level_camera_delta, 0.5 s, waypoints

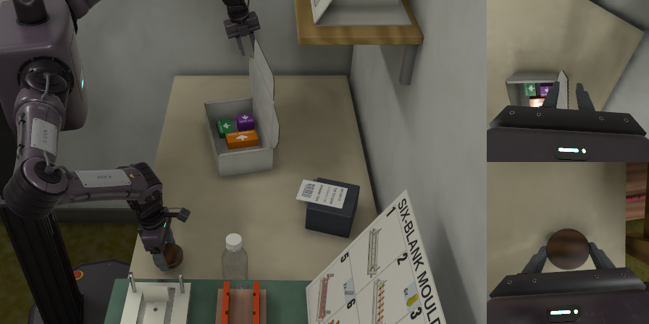R -219 1126 993, 17 98 -1, -9 1 -100, 78. L 1 928 1727, 22 97 4, 96 -22 18, 31. Base. Camera 1174, -1 64 77, 100 2 0

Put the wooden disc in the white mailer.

R606447656499434500497 L500500501 B500500500
